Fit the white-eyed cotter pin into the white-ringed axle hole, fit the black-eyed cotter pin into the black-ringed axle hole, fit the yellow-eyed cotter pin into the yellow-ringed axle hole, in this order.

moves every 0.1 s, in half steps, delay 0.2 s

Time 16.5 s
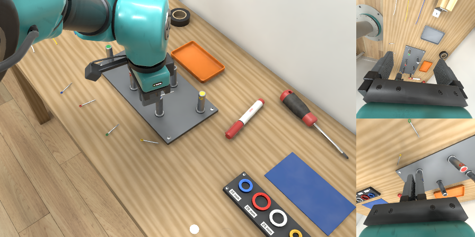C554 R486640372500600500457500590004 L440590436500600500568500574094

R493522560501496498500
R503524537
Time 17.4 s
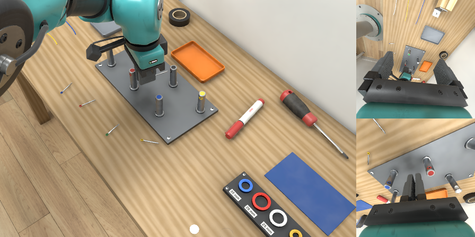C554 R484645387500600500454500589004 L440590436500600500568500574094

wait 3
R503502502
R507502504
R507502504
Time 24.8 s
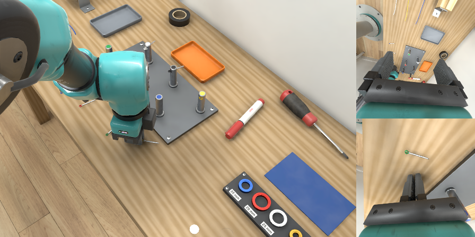C554 R479660356500600500520500598004 L440590436500600500568500574094

R521466501500472500500
R523474501500466500500
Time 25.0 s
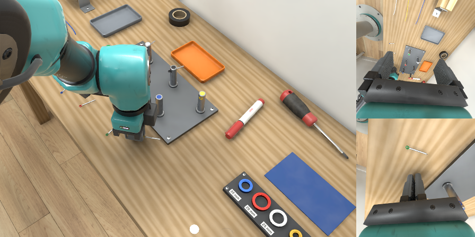C554 R481655356500600500514500599004 L440590436500600500568500574094

R523482501500464500500
R522488499498462499500
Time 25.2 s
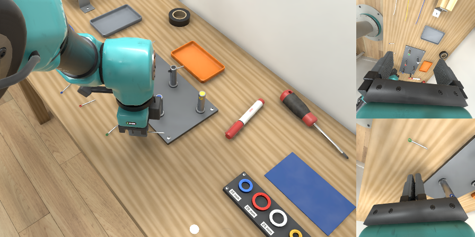C554 R483652356500600500502500600004 L440590436500600500568500574094

R522488499498464499500
R522490499500464500500
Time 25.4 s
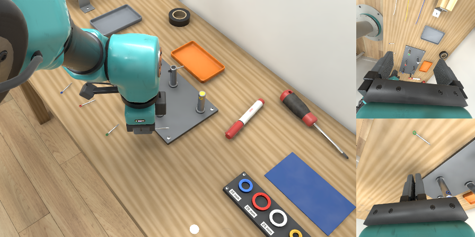C554 R485651356500600500491500600004 L440590436500600500568500574094

R523492501500464500500
R522492499500464500500
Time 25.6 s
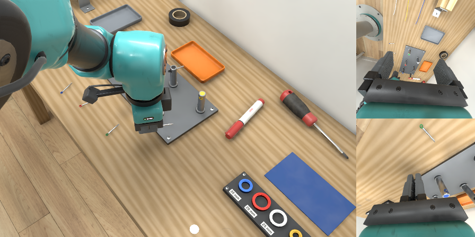C554 R488649356500600500474500597004 L440590436500600500568500574094

R520494498500464500500
R522494499501464498500
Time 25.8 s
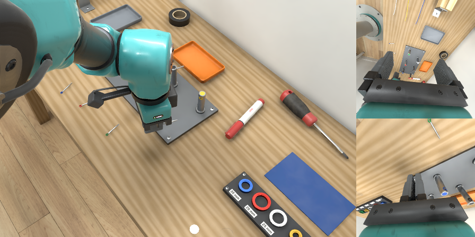C554 R490648356500600500461500592004 L440590436500600500568500574094

R523496501500464500500
R523496501500464500500
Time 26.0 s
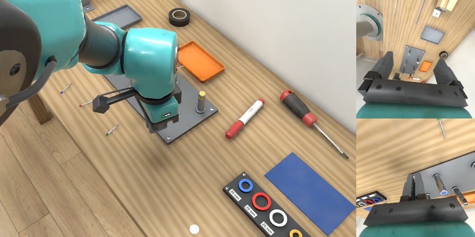C554 R492648356500600500452500588004 L440590436500600500568500574094

R522496499500464500500
R522494499500462500500
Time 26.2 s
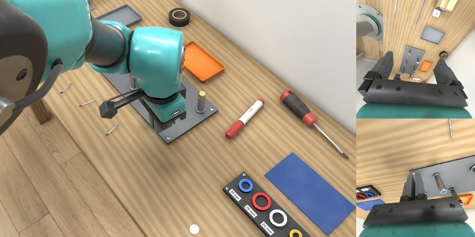C554 R495647356500600500438500578004 L440590436500600500568500574094

R523494501500462500500
R528494501501464498500
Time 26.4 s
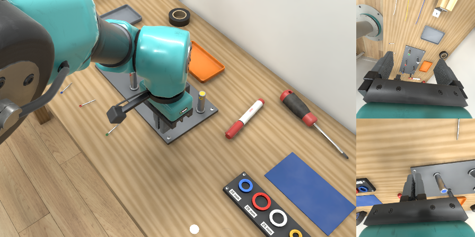C554 R497647356500600500430500571004 L440590436500600500568500574094

R529494502498466499500
R533494504498466499500
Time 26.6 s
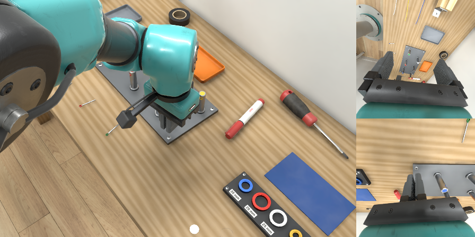C554 R500646356500600500420500560004 L440590436500600500568500574094

R535494508500470500500
R529498514500482500500
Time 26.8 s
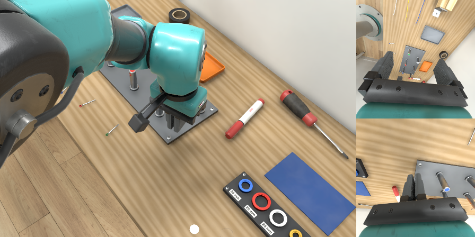C554 R504645357500600500411500546004 L440590436500600500568500574094

R520502517
R511502512
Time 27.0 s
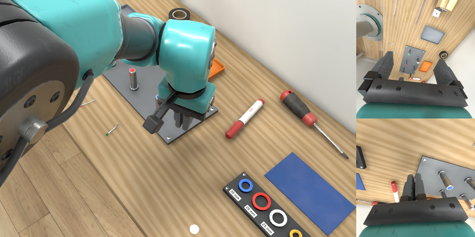C554 R507645358500600500408500539004 L440590436500600500568500574094

hold
hold
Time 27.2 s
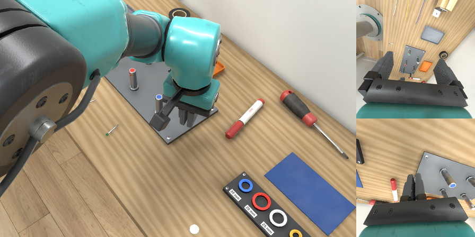C554 R508645359500600500408500539004 L440590436500600500568500574094

hold
hold
hold
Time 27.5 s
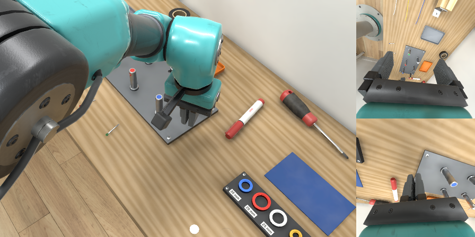C554 R509645359500600500408500539004 L440590436500600500568500574094

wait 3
R502502504
R503504507
R503504507
R501502506
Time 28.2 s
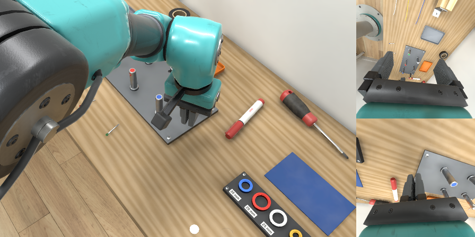C554 R509645360500600500408500539004 L440590436500600500568500574094

R502500504
R502500504
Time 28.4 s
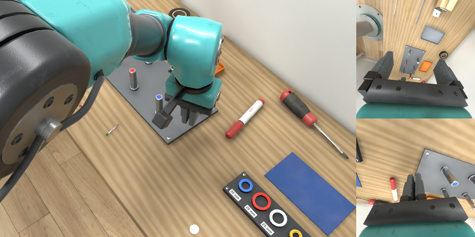C554 R509646361500600500408500539004 L440590436500600500568500574094

R502500504
R502500504
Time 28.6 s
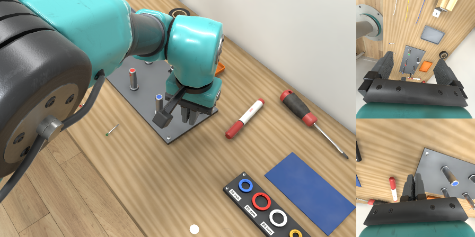C554 R509646361500600500408500539004 L440590436500600500568500574094

hold
hold
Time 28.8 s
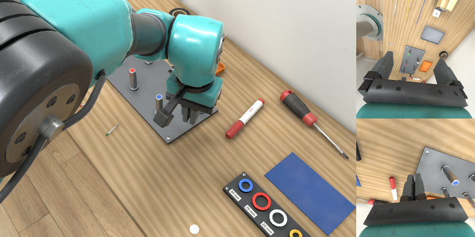C554 R510646362500600500408500539004 L440590436500600500568500574094

hold
R502500508
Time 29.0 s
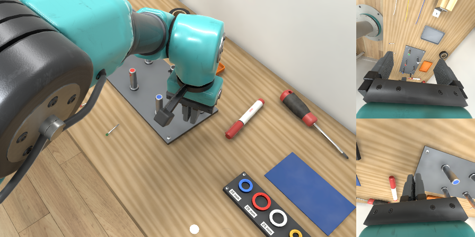C554 R510646362500600500408500539004 L440590436500600500568500574094

R506500516
R508500521
R509500523
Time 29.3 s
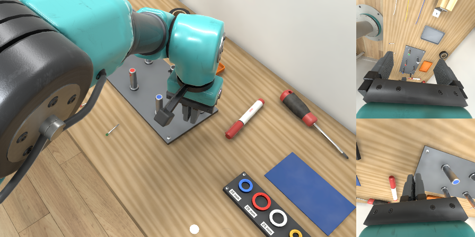C554 R510646363500600500408500539004 L440590436500600500568500574094

R511500524
R509500523
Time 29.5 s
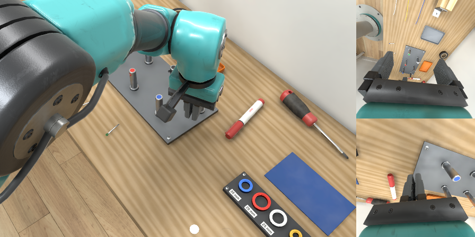C554 R511646364500600500408500539004 L440590436500600500568500574094

R509500520
R506500516
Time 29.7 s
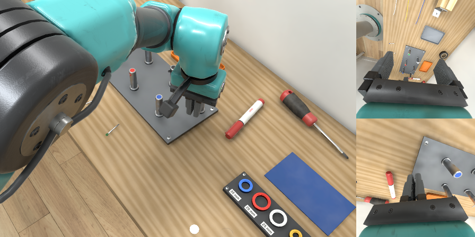C554 R512646367500600499408500539004 L440590436500600500568500574094

hold
R503500507
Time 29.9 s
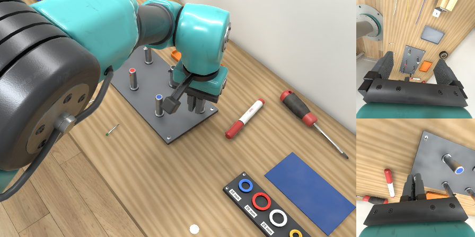C554 R513646369500600499408500539004 L440590436500600500568500574094

hold
hold
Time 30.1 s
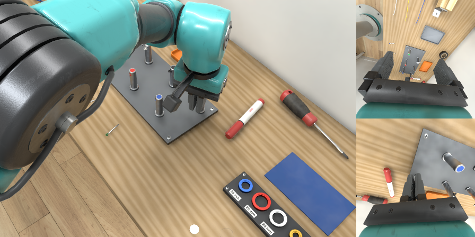C554 R513646369499600499408500539004 L440590436500600500568500574094

R502500504501500498519
R501500503
R500500500
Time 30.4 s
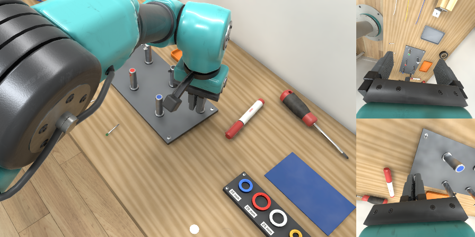C554 R513646369499600499408500539004 L440590436500600500568500574094

R499500497
R499500497
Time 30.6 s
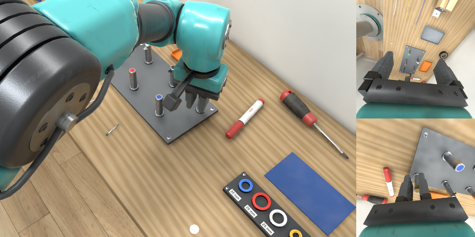C554 R513646370500600499408500539023 L440590437500600500568500574094

hold
hold
